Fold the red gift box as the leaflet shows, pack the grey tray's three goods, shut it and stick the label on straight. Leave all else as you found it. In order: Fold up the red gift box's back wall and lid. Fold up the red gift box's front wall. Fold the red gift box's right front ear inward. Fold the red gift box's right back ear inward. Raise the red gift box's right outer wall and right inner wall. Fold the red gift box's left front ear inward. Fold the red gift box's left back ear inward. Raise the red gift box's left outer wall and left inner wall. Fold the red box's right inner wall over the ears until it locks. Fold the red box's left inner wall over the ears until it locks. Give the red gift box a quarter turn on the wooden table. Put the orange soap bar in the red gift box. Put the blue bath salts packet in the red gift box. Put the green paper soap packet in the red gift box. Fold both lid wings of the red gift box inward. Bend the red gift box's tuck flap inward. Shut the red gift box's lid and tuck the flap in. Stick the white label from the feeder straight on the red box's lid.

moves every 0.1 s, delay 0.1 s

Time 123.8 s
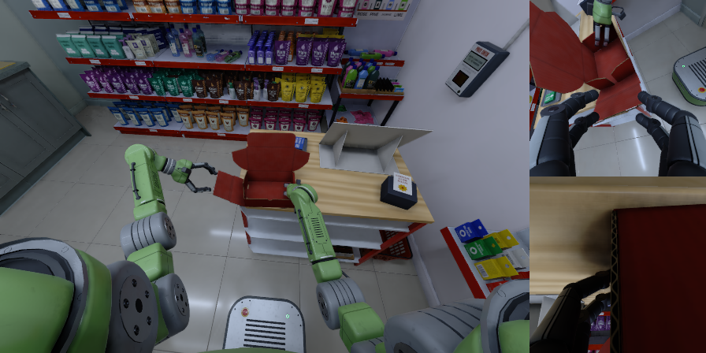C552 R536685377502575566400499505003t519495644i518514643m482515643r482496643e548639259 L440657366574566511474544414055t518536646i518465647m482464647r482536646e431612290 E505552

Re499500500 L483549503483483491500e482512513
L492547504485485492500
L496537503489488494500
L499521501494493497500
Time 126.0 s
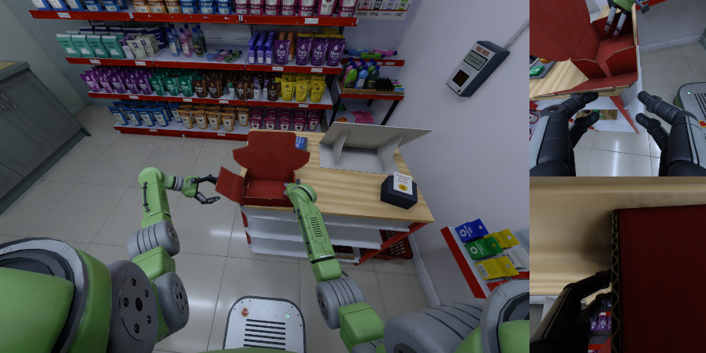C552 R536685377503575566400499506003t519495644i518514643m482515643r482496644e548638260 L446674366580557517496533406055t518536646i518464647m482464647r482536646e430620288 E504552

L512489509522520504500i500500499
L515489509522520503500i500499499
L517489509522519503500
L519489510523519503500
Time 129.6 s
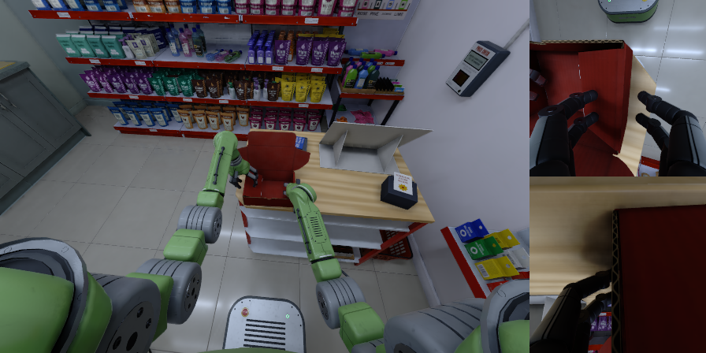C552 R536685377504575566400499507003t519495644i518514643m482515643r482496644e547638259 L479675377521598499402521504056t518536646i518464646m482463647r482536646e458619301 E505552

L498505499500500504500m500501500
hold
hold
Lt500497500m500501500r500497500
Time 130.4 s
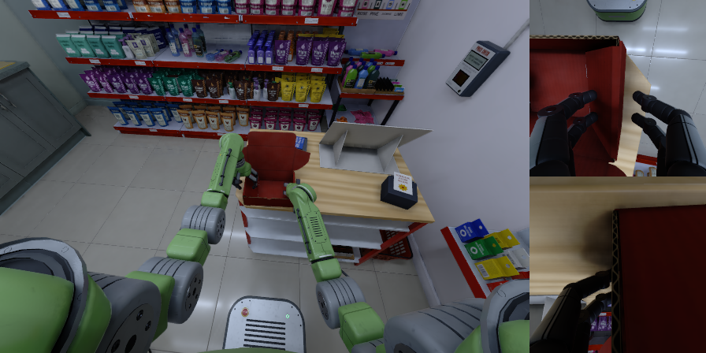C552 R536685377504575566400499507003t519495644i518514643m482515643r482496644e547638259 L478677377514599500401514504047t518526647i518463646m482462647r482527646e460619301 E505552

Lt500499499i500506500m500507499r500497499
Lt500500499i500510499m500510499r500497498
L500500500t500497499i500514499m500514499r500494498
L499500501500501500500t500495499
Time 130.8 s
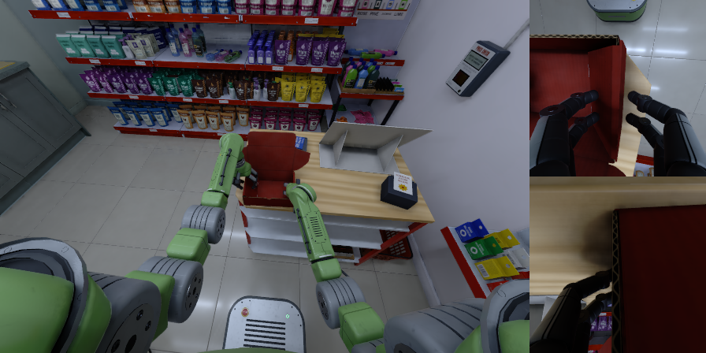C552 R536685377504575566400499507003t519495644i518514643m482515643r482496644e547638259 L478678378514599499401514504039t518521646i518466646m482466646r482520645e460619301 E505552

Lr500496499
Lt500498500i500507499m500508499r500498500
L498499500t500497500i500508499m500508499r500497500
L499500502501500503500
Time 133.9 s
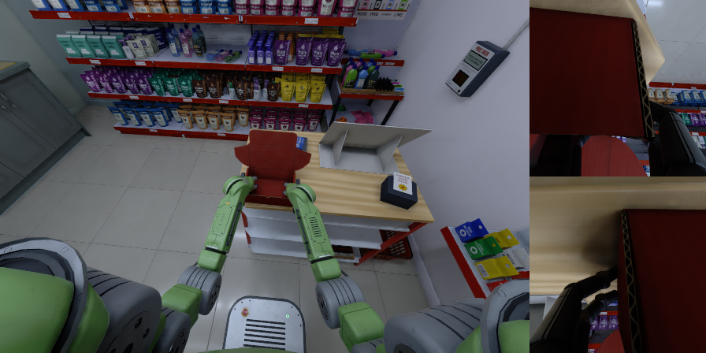C552 R536685377504574567400499507003t519496644i518515643m482514643r482495644e547638260 L479680384504572569400501505019t519512645i518477645m482482645r482510644e458641266 E505552

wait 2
R501505498 L499501499t500495498i500508498m500504498r500494497
R501509499 L500500499t500500499i500501500m500501500r500499500
Lt500501500i500499500m500499500r500501500
R501509498 L501499500t500502500i500499500m500498500r500501500
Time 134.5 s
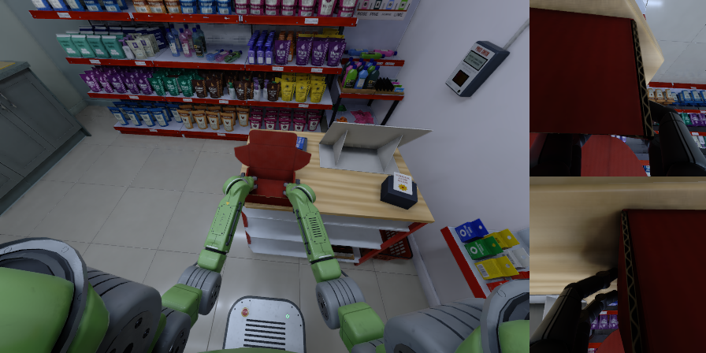C552 R536685377504574567400499507003t519496644i518515643m482514643r482495644e547638260 L479680384504572569400501505021t519512645i518476645m482482645r482511645e458642266 E505552

L501499502500501500500t500502500i500498500m500498500r500502500
L501500504500502500500t500502500i500498500m500497500r500502500
L501501506500503500500i500498500m500499500r500502499
L501501506m500501500
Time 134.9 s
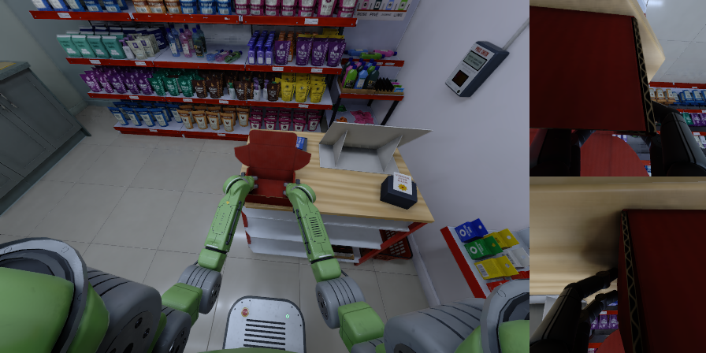C552 R536685378504574567400499507003t519496644i518515643m482514643r482495644e547638260 L479679385505572569400501507027t519515645i518473645m482479645r482514645e458641267 E505552

L501501506501502500500m500502500
L501501506501502500500i500501500
L501501505500502500500i500502500
L501500503500502501500r500499500
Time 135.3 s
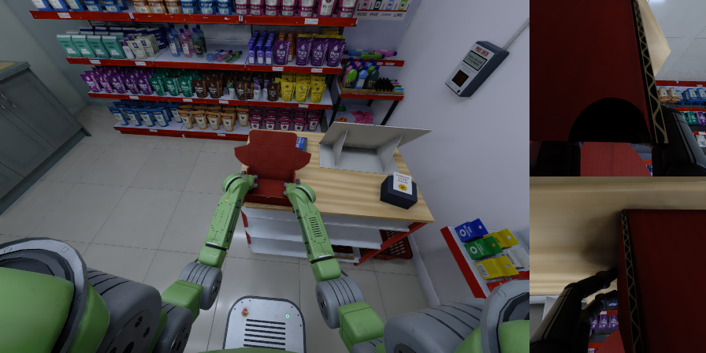C552 R536685378504574567400499507003t519496644i518515643m482514643r482495644e547638260 L479680387507572569401501510029t519516645i518471645m482480645r482515644e458641269 E505552

L500500502i500503500
hold
hold
Li500504499
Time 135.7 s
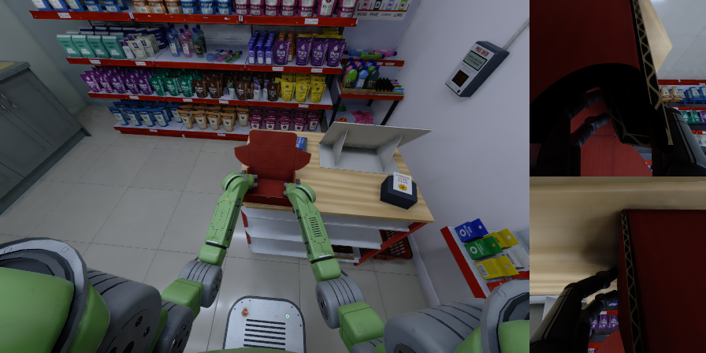C552 R536685378504574567400499507003t519496644i518515643m482514643r482495644e547638260 L480680388508572569401500512029t519516645i518471646m482481645r482515644e458641270 E505552

Lt500501502i500500501m500499502r500504502
Lt500499502i500499501m500502502
L499500499t500498501i500498501m500503501r500504502
L498500499t500495500m500505500
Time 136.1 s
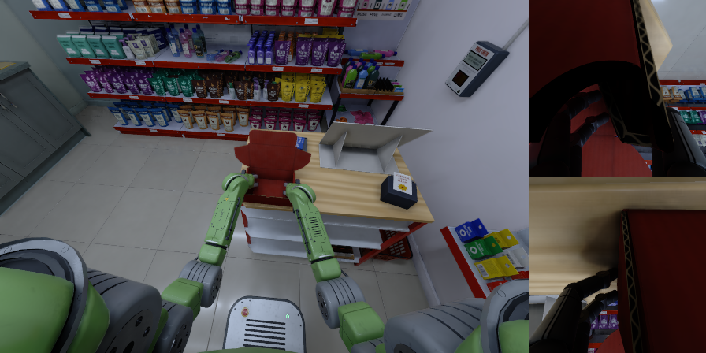C552 R536685378504574567400499507003t519496644i518515643m482514643r482495644e547638260 L480680388508572569401500512030t519516647i518470646m482481647r482518646e458641270 E505552

L498500499t500495500m500501500
L498500499499500498500t500497500
L498499499499500495500t500491496i500516496m500517493r500485495
L498499500499500494500t500482490i500531490m500532485r500472487
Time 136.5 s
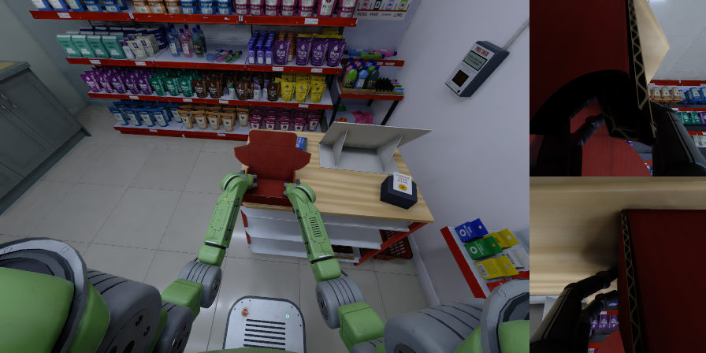C552 R536685378504574567400499507003t519496644i518515643m482514643r482495644e547638260 L479680388510572569401502512028t519513647i518469647m482480648r482519647e458641270 E505552

L498499500500500495500t500475485i500538483m500541476r500464479
L498498500500499495500i500531487m500538478r500473484
L498498500500499494500
L498497500499499494500i500529487r500475485
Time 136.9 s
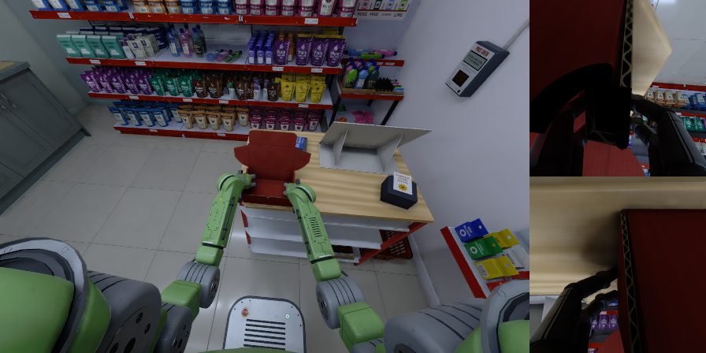C552 R536685378504574567400498507003t519496644i518515643m482514643r482495643e547638260 L478680387515572568401509512017t519510646i518478645m482483646r482509643e457641269 E505552

L498497501499500494500m500537479r500476486
L498497501500500495500
L498498501500499496500i500525489
hold
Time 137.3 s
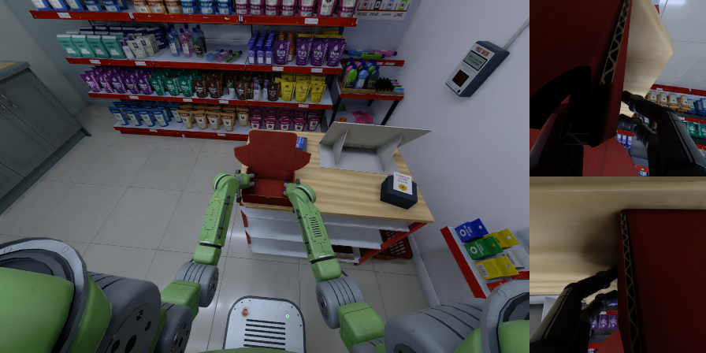C552 R536685378503574567400498507003t519496644i518515643m482514643r482495643e548638260 L478679388520571567402516513013t519510645i518481644m482483646r482507643e456641269 E505552

hold
hold
hold
Li500522489m500537478r500479488
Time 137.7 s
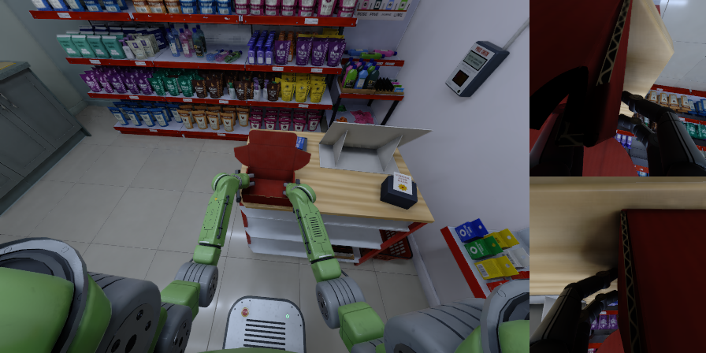C552 R536685378503574567400498507003t519496644i518515643m482514643r482495643e547638260 L478680388520571567402516512011t519509645i518482644m482483646r482506642e456641269 E505552

hold
L499498500500499498500
L499497500500499497500
L499497500500498496500
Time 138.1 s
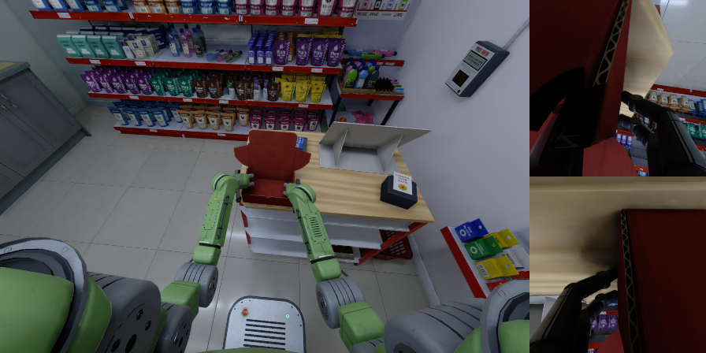C552 R536685378503574567400498507003t519496644i518515643m482514643r482495643e547638260 L478680387521571567402517513011t519509645i518482644m482483646r482506642e456641269 E505552

L499497501499498494500
L499498501499499493500
L499497501499499493500i500519491r500481489
L500497500499498493500
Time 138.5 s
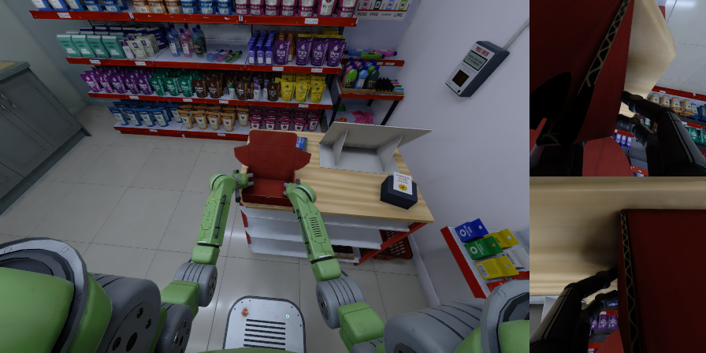C552 R536685378503574567400498507003t519496644i518515643m482514643r482495643e548638260 L478680388525570567403523513008t518509645i518485644m482483646r482504642e455641269 E505552

L500497500500498493500i500514494m500539476r500484490
L500498500500499493500t500479488i500511495m500537478
L500498500499499493500
L500497500499498493500
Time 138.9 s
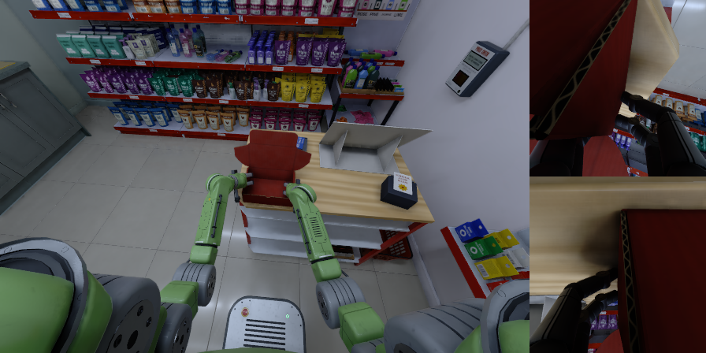C552 R536685378503574567400498507003t519496644i518515643m482514643r482495644e548638260 L478679388530569566405529513005t518509644i518488642m482483646r482503642e454641269 E505552

L500497500500498494500
L501498500500498495500
Lt501478488m500539477r500486492
hold
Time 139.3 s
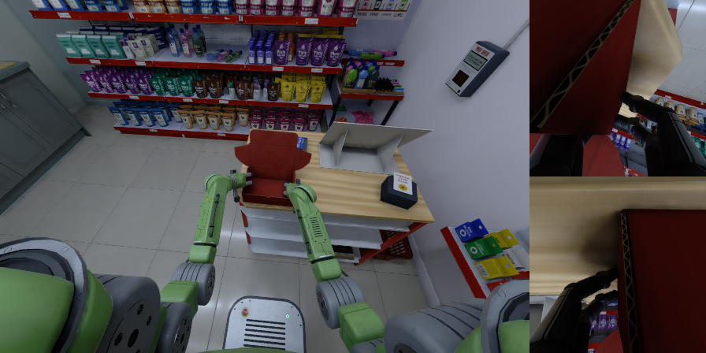C552 R536685378503574567400498507003t519496644i518515643m482514643r482495644e548638260 L478679387533568566406533512005t518510645i518489642m482482647r482502641e454641270 E505552

Li500510496m500539476r500487492
hold
Lt501482490i499504498m499535480r499492495
L501498500500498499500t501484492i499499500m499531483r499497498
L501499500501498502500t501486494i499496502m499528486r499500500
L501500499501498504500t501488495i499494502m499526487r499502501
L501501499501498505500t501489495i500504497m499524488r499503501
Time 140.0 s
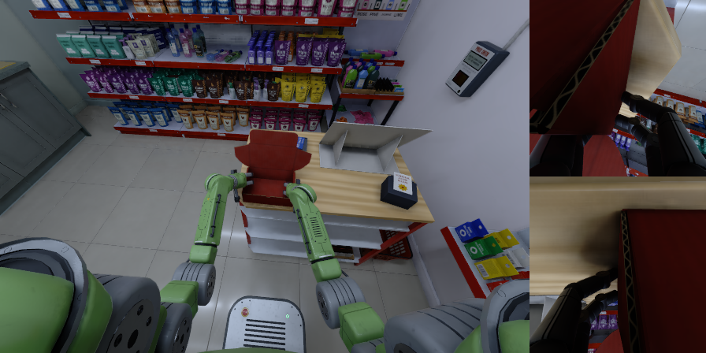C552 R536685378503574567400498507003t519496644i518515643m482514643r482495644e548638260 L478679388530569566405530512008t518510645i518486644m482483647r482504642e454641270 E505552

L502501499501498506500i500505497m499523489r499503501
L501501499501498507500t501490496i500504498m499521490r499502501
L501501499501498507500i500499500m499520491r499501501
L501501498501499507500m499519491r499500500
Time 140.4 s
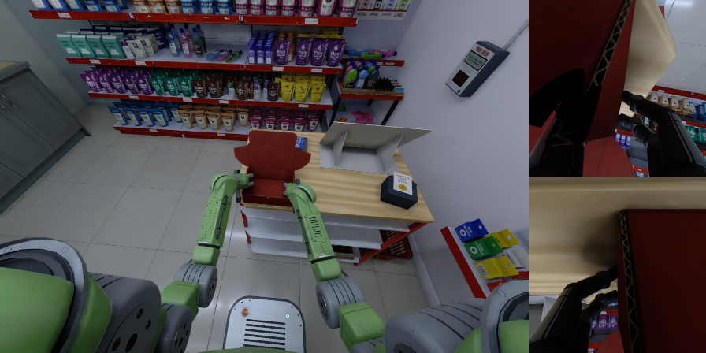C552 R536685378503574567400498507003t519496644i518515643m482514643r482495643e548638260 L478680387522571567403519512007t519510645i518488642m482485646r482507643e455641269 E505552

L501501498501499507500m499518491r499500500
L501502498501499507500t500491496m499517491r499499499
R502509498 L501504498501499506500m499516492r499498499
L501505498501499505500m499516492r499498499
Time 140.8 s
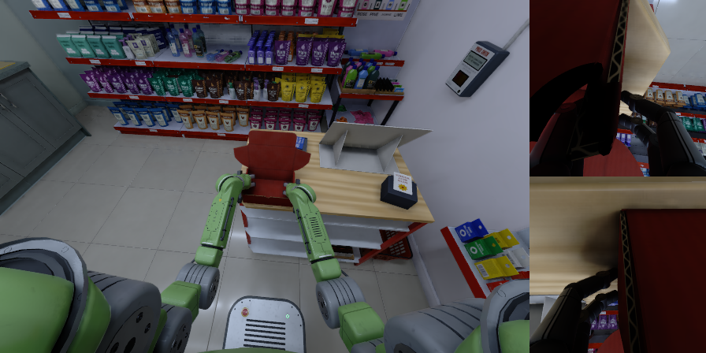C552 R536685378503574567400499507003t519496644i518515643m482514643r482495643e548638260 L478680387514571569401508511007t519509645i518486642m482487645r482508644e457641269 E505552

L501507498501499503500m499515493r499497499
L500510498500500502500
L500512497500500502500
L500515497t500494498m499514494
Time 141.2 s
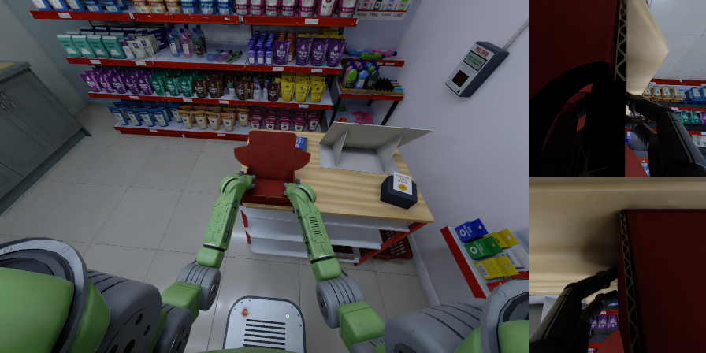C552 R536685378503574567400499507003t519496644i518515643m482514643r482495643e548638261 L478680388510570571401503511006t519508644i518486642m482487644r482509643e457641268 E505552

L500517497499499501500
L500517497
L500517497500500501500
L500517497
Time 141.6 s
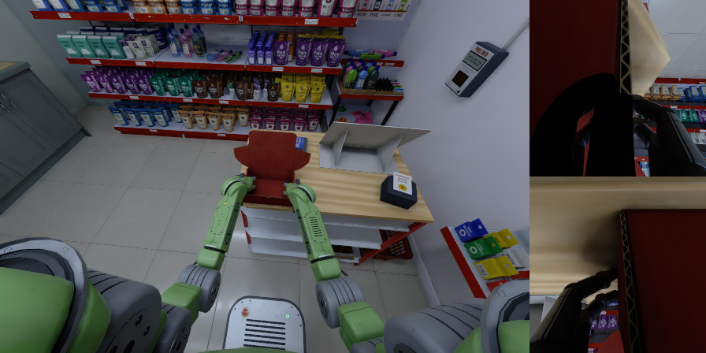C552 R536685378503574567400499507003t519496644i518515643m482514643r482495643e548638261 L478683388509569572401501511007t518509645i518486642m482488644r482509644e457642268 E505552

L500519497m500511497r500493497
hold
L499519497
L500519497500499500500
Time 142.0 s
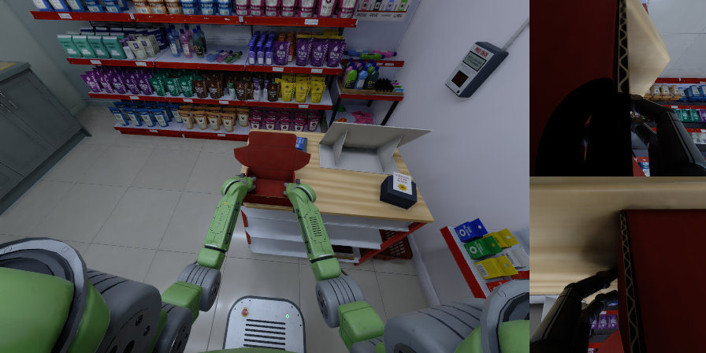C552 R536685379503574567400499507003t519496644i518515643m482514643r482495643e548638261 L478683388509570571401501512007t518509645i518486642m482488644r482509644e457642269 E505552

hold
hold
R501506498 L499514497
R501502499 L500509498
R501497499 L500502498
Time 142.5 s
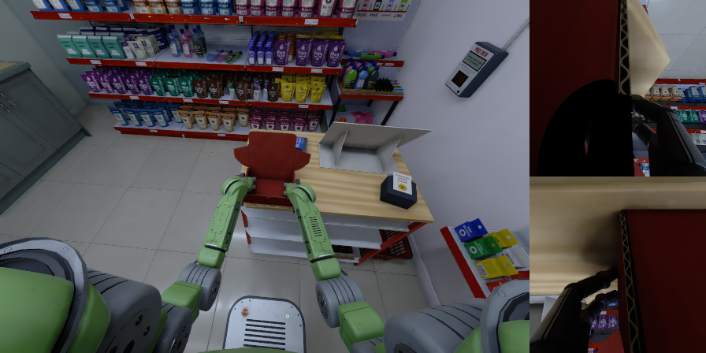C552 R536685378504574567400499507003t519496644i518515643m482514643r482495643e548638261 L478683388508570571401500511007t518509645i518486642m482488644r482509643e458642269 E505552

R501491498 L501494497
R502485496 L502487495
R503482492501500500500 L504480491m500512495
R507482485501499500500 L508480482501499500500
